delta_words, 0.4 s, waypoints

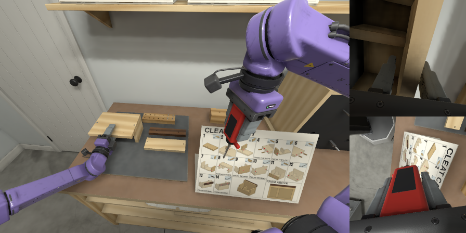R 157 261 238, 1 100 0, -26 0 96, 46. L -315 537 477, 8 -1 100, 0 -100 -1, 40. Base. Head -15 43. Camera 655, 0 68 73, 100 0 0

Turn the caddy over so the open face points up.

R up 1 close 10 L right 2 away 16 tipaway 0 B500500500
